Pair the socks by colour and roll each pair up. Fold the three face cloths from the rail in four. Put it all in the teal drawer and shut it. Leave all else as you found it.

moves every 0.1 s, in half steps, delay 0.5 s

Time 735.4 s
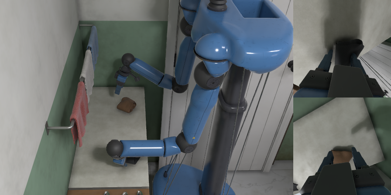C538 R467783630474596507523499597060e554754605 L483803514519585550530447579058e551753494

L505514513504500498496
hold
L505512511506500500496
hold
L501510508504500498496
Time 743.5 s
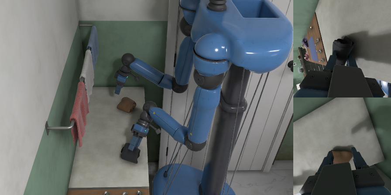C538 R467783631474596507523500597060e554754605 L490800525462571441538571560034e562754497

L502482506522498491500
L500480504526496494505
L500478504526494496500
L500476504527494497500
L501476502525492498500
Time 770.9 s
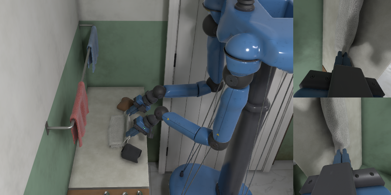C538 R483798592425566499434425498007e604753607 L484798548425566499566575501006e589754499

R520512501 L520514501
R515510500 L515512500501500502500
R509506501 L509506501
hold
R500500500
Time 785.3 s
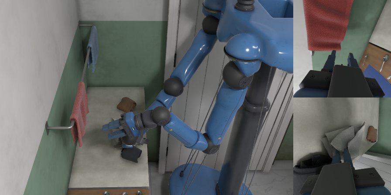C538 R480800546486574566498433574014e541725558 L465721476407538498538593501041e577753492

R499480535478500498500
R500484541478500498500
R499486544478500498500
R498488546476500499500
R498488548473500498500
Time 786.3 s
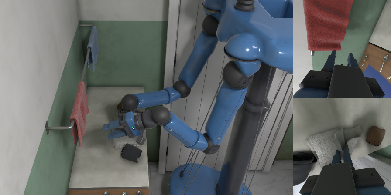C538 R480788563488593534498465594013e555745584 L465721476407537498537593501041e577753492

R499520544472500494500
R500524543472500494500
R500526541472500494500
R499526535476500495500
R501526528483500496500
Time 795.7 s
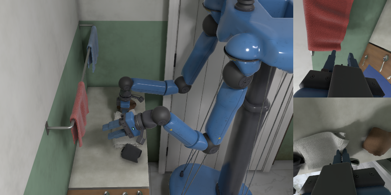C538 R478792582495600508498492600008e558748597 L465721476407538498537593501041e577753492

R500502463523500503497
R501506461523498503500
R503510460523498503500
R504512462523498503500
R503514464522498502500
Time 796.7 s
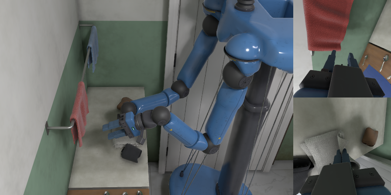C538 R479791562487585551498448586006e552742579 L465721476407538498538593501041e577753492

R501520482511500500500
R501520482511500500500
R500518485511498500500
R501516487508498499500
R502512490504500500500
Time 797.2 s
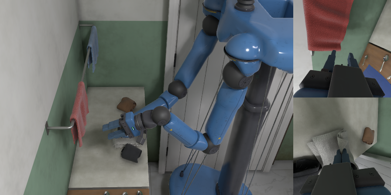C538 R479795554487576564499435576006e547735568 L465721476407538498538593501041e577753492

R502504495
R502502499502500499500
hold
hold
hold
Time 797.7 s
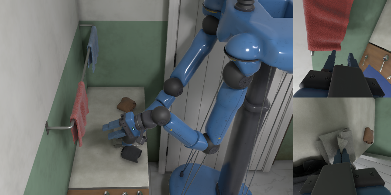C538 R479800550486569571498429570006e540724558 L465721476407538498538593501041e577753492

hold
hold
hold
R500496500e511524511 L500498500e495504498
Re518546518 Le488512496
Re520554518 Le481518495
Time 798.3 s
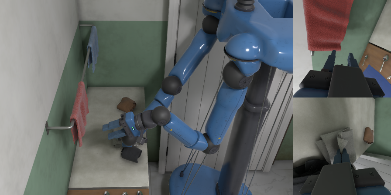C538 R479801549486569571498428569006e537719555 L465721476407538498538593501041e577753492

Re518554517 L501496502e475522493
Re515556515 Le471526493
Re514556514 L500498500e466528490
Re511554511 Le466530490
Re510550509 Le464528491
Re507546506 Le466526490
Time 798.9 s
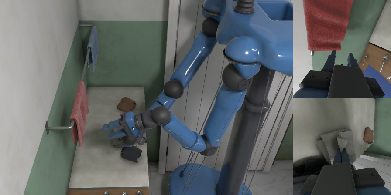C538 R479800549486569571498428570006e540727558 L465721476407537498537593501041e574755492

R501500502e504540505 L500500500e468522491
Re503532503 Le474518494
Re503524501 Le481514495
R500500500
hold
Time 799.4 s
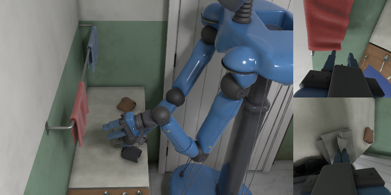C538 R479800549486569571498428570006e544742561 L465721476407537498537593501041e566763489

hold
hold
hold
R501502493
R503502486
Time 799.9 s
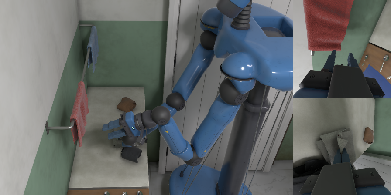C538 R479800549486569571498428569006e545750562 L465721476407537498537593501041e559767488

R503502481
R502502480503500501500
R503502481
R502502484502500499503
R500500494
R499496503500500500511
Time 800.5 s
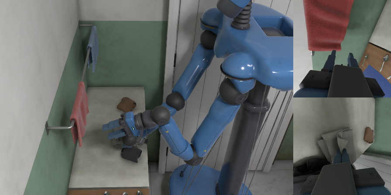C538 R480801548486569571498428569006e545749561 L465721476407538498538593501041e559767488

R500494504498500501500 L501500502
R500494504498500501509
R500494506
R500494506498500501500
hold
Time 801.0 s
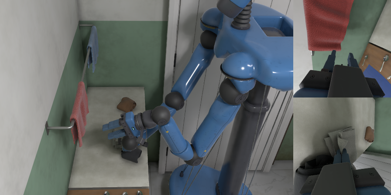C538 R480801544486568572498427568009e543745557 L465721476407538498537593501041e559767488

hold
hold
hold
hold
hold
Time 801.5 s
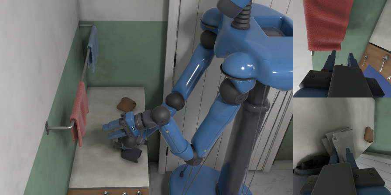C538 R480800545486569571499428569026e544747559 L465721476407537498537593501041e560767488

R501496493497500499500
R502494484494500500503
R501492480492498501500
R501490480490498502500
R501488482488498503500
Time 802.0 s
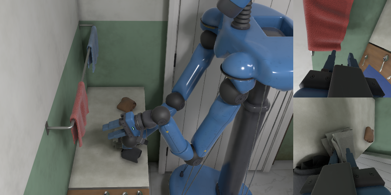C538 R480800545486569571499428570026e544748559 L465721476407537498537593501041e560767488

R500486485486498502505
R500486489484498502500
R500484494483496505500
R499480498479496507500
R500476500476494505505
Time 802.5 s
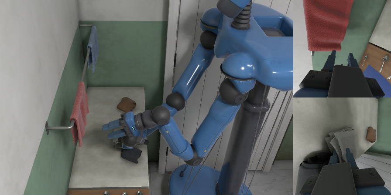C538 R480798541485573567499432574026e545748559 L465721476407537498537593501041e560767488

R500472500473492507500
R498470501472492510500
R496468502472492511500
R498466501476492510504
R498466501480492510500
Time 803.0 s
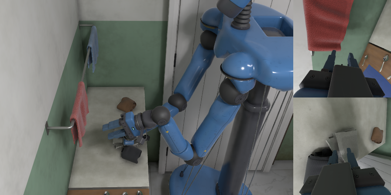C538 R480794539480582553499445584031e548753563 L465721476407538498537593501041e560767488

R498468501487492510500
R498480501494496507500
hold
hold
R500500500500500500500
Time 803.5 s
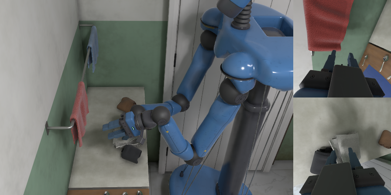C538 R479785539469591529495468595040e553760572 L465721476407537498537593501041e560767488

hold
R499492498501498502500 L497494499
R496478495502492504500 L491486499499500503500
R492466492505488507500 L487480499500500504500
R492460490506484508500 L484476498500500504500
R493454488506482510500 L481472497500500504503
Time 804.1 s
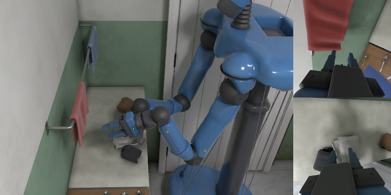C538 R479781539464591522493474596040e555761574 L465721476407538498538593501041e560767488

R490450487506482510500 L480468498500500506500
R490446487506480510503 L478464498500500506500
R488444488507480512500 L476464499499502507500
R488442486510478513500 L475464497499500507500
R488440486510478513500 L475464497500500506500
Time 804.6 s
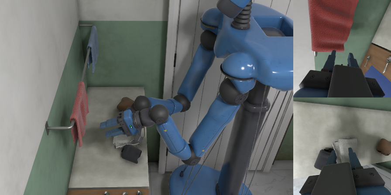C538 R478775537458588521486471595040e554760572 L462717476406535498535594501041e556765487

R486440486509478511500 L476464499500500506500
R486440486509478511500 L477464497500500506500
R486442486510478513500 L480466498499500507500
R486442486510478513500 L480470498499500507500
R484446487509478511500 L482472499500500506500
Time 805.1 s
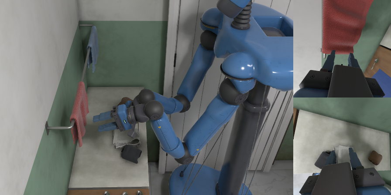C538 R475760534445582518472462588043e553758569 L456708475405530498530596500044e548761485

R482446488509480511500 L484474498
R482446488512480512500 L488480498500500504500
R479446487517480515500 L491486499
R478444488518482517500 L496492500
R475444487520482518500
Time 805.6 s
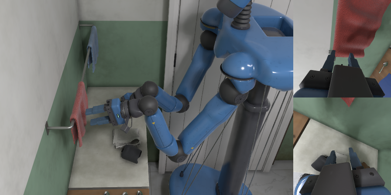C538 R471744530433573512460451577043e551755565 L449699474403524498524597500044e540756484

R473444487523482519500
R471444488523482519500
R471444488523484519500
R471446488525484520500
R471446488525484520500
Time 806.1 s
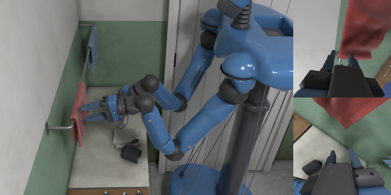C538 R465729526423563507453436561043e548751561 L446694474402521498521598500044e537754483

R471448488525486520500
R471450488524486521500
R472452490523486519500
R475456491520488518500
R477460492518488517500
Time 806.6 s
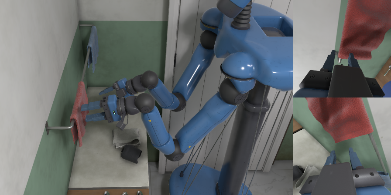C538 R457714523412547506458417537043e545747557 L446694474402521498521598500044e537754483

R480466493517490515500
R482470494514492512500
R490478496510494509500
hold
R500498500
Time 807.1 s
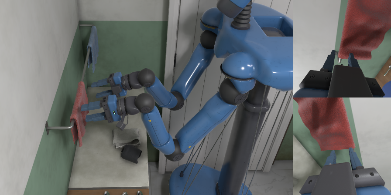C538 R449700520405530502471405512043e542743556 L446694474402521498521598500044e537754483

hold
hold
R493502499 L491502499
R483506501 L482504499
R476508499 L476506499
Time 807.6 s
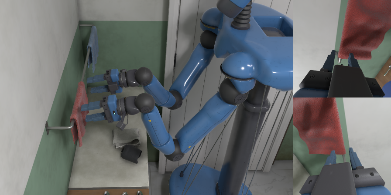C538 R446694518402521499479402500043e540742556 L446694474402521498521598500044e537754483

R471508499 L472508501
R472508501 L472508501
R472506501 L474508500
R478506498500498500500 L477506501
R483506501 L483504501
R490504502 L491502499
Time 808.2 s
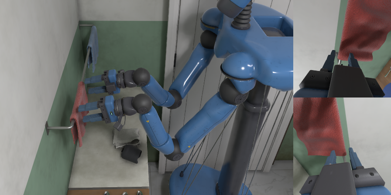C538 R442695518402521499479402500043e539741556 L443695474402521498521598500044e536753483

hold
hold
R502498499500500500497 L501500502500500500497
L500500500
R500498500 L500498500
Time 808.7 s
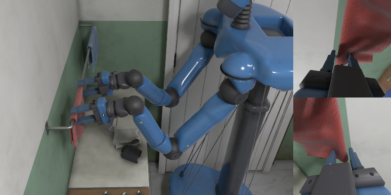C538 R435697518402521498479402500043e536740557 L436697474402521498521598500044e535752484

L500498500500500500497
R500498500500500500497
hold
R502500499500500500497 L500498500500500500497
hold
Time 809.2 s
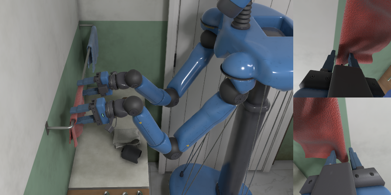C538 R435697518402521498479402500043e536740557 L436697474402521498521598500041e535752484

R501498502500500500497 L500498500500500500497
hold
R500498500500500500497 L503498501500500500497
R500498500
R500498500500500500497 L500498500500500500497
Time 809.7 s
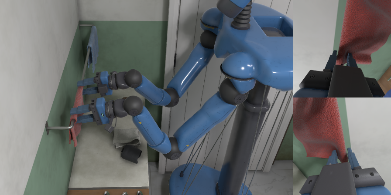C538 R435697518402521498479402500035e536740557 L436697474402521498521598500035e535752484

hold
R500498500500500500497 L500498500500500500497
hold
hold
R502500499500500500497 L500500500501500502497
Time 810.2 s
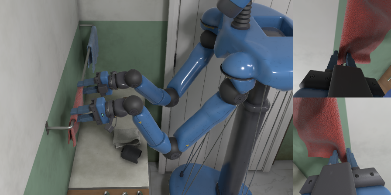C538 R435697518402521498479402500029e536739557 L436697474402521498521598500029e535752484

hold
R500498500500500500497 L500500500500500500497
hold
hold
R500500500500500500497 L500500500500500500497
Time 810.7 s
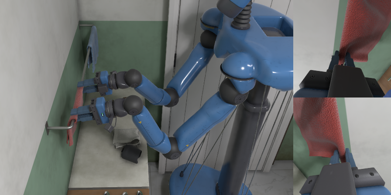C538 R435696518402521498479402500023e536739557 L436697474402521498521598500023e534752484

hold
hold
hold
hold
hold
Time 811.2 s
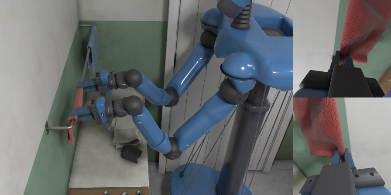C538 R435696518402521498479402499019e536739557 L435696474402520498520598500019e535752484

R503498501 L504500500
R506498500 L506498500
R509498501 L509498501
R511498500 L511498500
R513496501 L512498502
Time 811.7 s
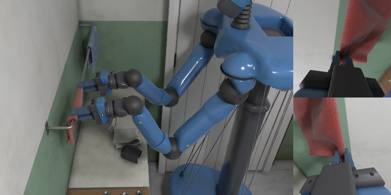C538 R435696518402521498479402499018e536739557 L435696474402520498520598500018e535752484

R513496501 L513496501
R513496501 L513496501
R513496499 L513496501
R513496499 L515496500
R513496501 L517496499
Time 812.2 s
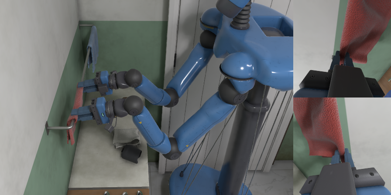C538 R435696518402521498479402499018e536739557 L436696474402520498520598500018e535752484

R513496501 L515496500
R508498499500500500497 L508498499500500500497
R504500498 L502500499
R503500501 L503500501
hold
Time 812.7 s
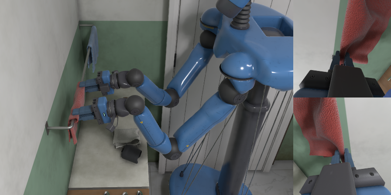C538 R437696518402521498479402499017e537740557 L437696474402520498520598500018e535753484

R503498501500500500497 L503498501500500500497
hold
R502498499500500500497
hold
hold
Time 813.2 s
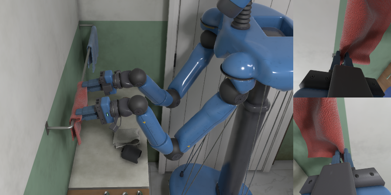C538 R439696518402521498479402499013e538741557 L440696474402520498520598500014e536753483

hold
R500500500
hold
R500500500500500500497 L502498499500500500496
R503500501500500500505 L504498500
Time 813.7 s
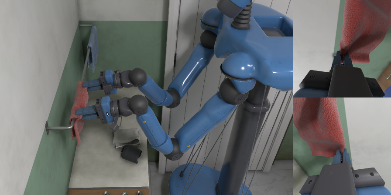C538 R440695518402521498479402499009e538741557 L440696474402520498520598500014e536753484

R506500500 L506498500
R508500499500500500505 L509498501
R509498501 L509498501
R507496501 L506498500
R507496501 L506498500500500500497
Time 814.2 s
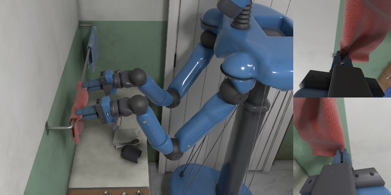C538 R440695518402521498479402499009e538741557 L440696474402520498520598500014e536753483

R509498501 L509498501500500500497
R509498501 L509498501500500500497
L506498500500500500497
L503498501500500500497
L500500500500500500497
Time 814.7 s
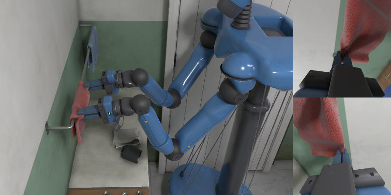C538 R441695518402521498479402499008e539741556 L442695474402520498520598500012e536753483

L500500500500500500497
L500500500500500500497
L500498500500500500497
L500498500500500500497
L503500501500500500497
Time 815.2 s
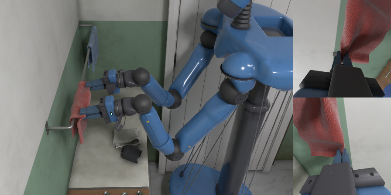C538 R443695518402521498479402499007e539742556 L444695474402520498520598500012e537754483

L503500501500500500497
L500500500500500500497
L500498500500500500497
L500498500500500500497
L500498500500500500497
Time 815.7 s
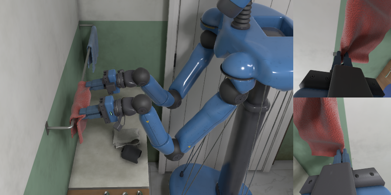C538 R443695518402521498479402499007e539742556 L443695474402520498520598500012e537754483

L500500500500500500497
L503500501500500500497
L503500501500500500497
L500498500500500500505
hold
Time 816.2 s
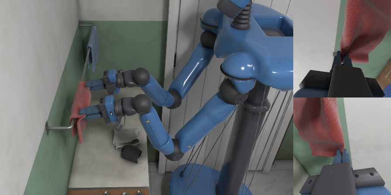C538 R443695518402521498479402499007e539742556 L444695474402520498520598500012e537754483

hold
hold
hold
hold
hold
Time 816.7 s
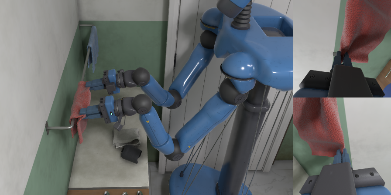C538 R443695518402521498479402499007e539742556 L444695474402521498521598500012e537754483

hold
hold
hold
hold
R509496501499500498500 L509496501501500497500
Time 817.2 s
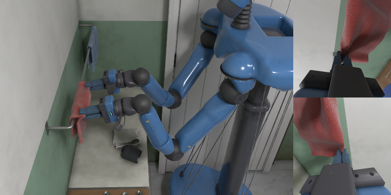C538 R443695518402521498479402499007e539742556 L443695474402521498521598500012e537754483

R517492499 L518492501
R523488499500500496500 L524488501500500496500
R526488500 L526488500500500496500
R529488501500500494500 L528488499500500496500
R527492502500500494500 L527492502500500494500
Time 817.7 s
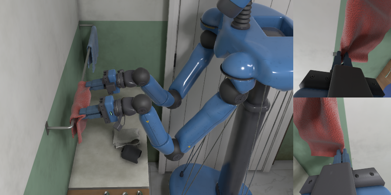C538 R443695518402521498479402499007e539742556 L443695474402521498521598500012e537754483

R526496500500500494500 L527498502500500494500
R526502500500500494500 L524502501500500494500
R526506500500500494500 L524508501500500494500
R527510502500502494500 L527510502500500494500
R525514503501502493500 L526512500501500493500
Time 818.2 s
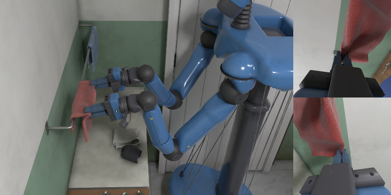C538 R449692518403525498475403499007e540741554 L450692474403524498524597501012e535752482

R524516501501500493500 L523514499501500491500
R520518501500500494500 L520518501499500492500
R517520499499500492500 L518520501500500494500
R514524503501500491500 L516524502501500493500
R513530505501500491500 L514530503501500491500
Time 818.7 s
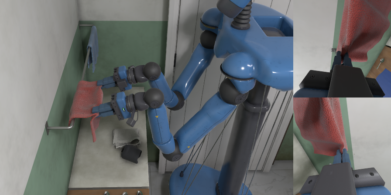C538 R456693518405530498470405500007e542741553 L457693474405530498530595500012e535752481

R511538506501500491500 L511540506500500489500
R512546508501500491500 L510546509500500489500
R511552511501500491500 L511552511501500491500
R507556512500500489500 L509554511501500491500
R505554511500500489500 L505554513501500491500
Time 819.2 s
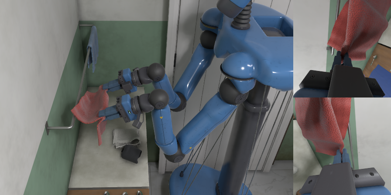C538 R461699519407537498463407499007e545743553 L462699474407536498536593501012e538754481

R503554512501500491500 L503554512501500491500
R498552512501500491500 L498552510499500492500
R491550510499500492500 L489550511499500492500
R480552510499500492500 L479550513500500489500
R470552512501500491500 L470550512501500491500
